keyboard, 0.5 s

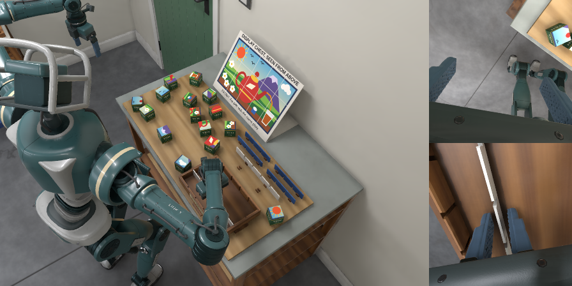R -9 1168 597, 0 100 0, 84 0 55, 20. L -519 907 1140, 0 100 0, 81 0 -59, 110. Base. Camera 2011, 0 81 59, 100 0 0

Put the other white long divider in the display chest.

R> d2 r38 w2
